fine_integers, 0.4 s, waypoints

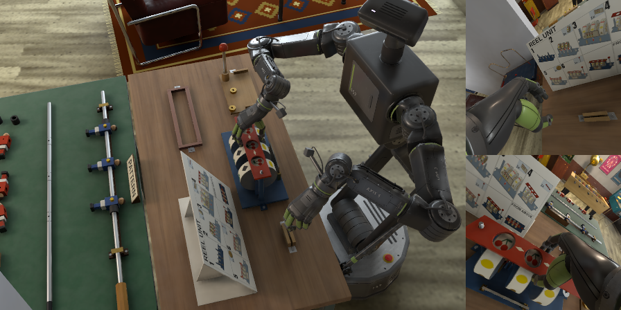R 463 -85 1009, 1 10 -99, 99 -12 0, 54, tips 15 12 124, 24 81 126, 6 81 126, -10 43 56, -22 42 51. L 470 316 1080, 1 -1 -100, -98 -21 -1, 34, tips 15 -23 124, 24 -72 125, 7 -71 126, -10 -40 66, -21 -39 60. Base. Camera 884 1036 2392, -19 -60 -77, -94 35 -4
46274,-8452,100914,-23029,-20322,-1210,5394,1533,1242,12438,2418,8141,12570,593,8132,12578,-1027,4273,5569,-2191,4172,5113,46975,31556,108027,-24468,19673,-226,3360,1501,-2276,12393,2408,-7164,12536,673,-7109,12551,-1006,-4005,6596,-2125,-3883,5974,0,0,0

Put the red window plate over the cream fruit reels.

46253,-8451,100896,-22991,-20340,-1208,7202,1539,357,12438,2413,8945,12571,593,8969,12578,-1027,4173,5969,-2094,3922,5469,46976,31557,108025,-24471,19674,-231,3353,1516,-2267,12395,2405,-7170,12534,676,-7115,12548,-1019,-4045,6587,-2093,-3875,5982,-13,9,-3
